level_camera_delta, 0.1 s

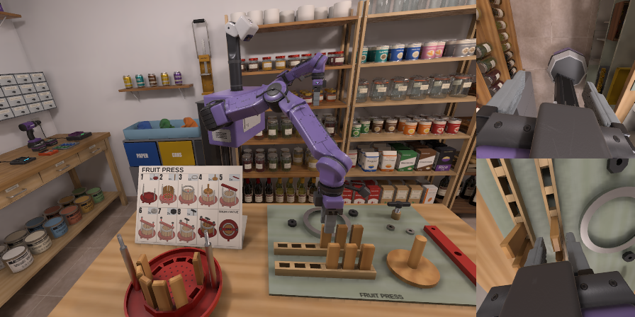R 248 494 565, 0 100 0, 10 0 99, 35. L 424 244 1288, 0 100 0, -29 0 -96, 94. Base. Camera 625, -3 40 92, 100 7 0

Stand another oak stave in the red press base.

R500514500499500500500 L500500500 B500500500
